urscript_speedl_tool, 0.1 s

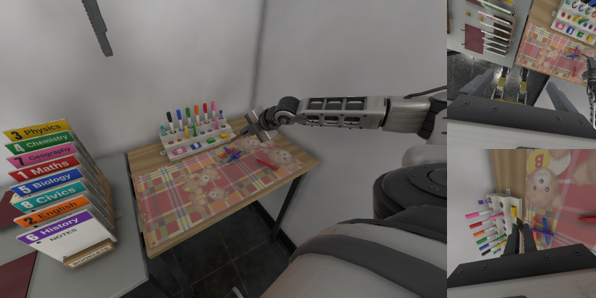R 82 359 526, -45 71 54, 54 70 -47, 10. L -219 39 241, 0 100 0, 81 0 58, 110. Base. Head -36 40. Camera 459, 0 64 77, 100 0 0

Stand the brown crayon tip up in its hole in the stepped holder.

speedl(in_tool([0.054, -0.106, 0.074, 0.20, 0.22, -1.27]), a=5) # right
rq_move(236) # right
speedl(in_tool([0.000, 0.000, 0.000, 0.00, 0.00, 0.00]), a=5) # left
rq_move(0) # left
set_base([0.000, 0.000, 0.00])
set_head([0.00, 0.00])
